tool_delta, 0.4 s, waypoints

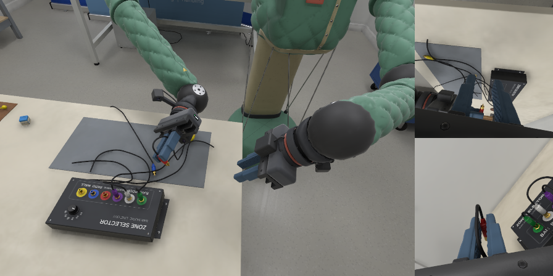R -79 408 298, -29 0 -96, -75 62 23, 9. L 98 408 266, -55 82 16, -29 0 -96, 26. Camera 556, 4 75 65, 100 -5 0

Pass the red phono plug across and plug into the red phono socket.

R547578541500500443491 L501501498500500500500
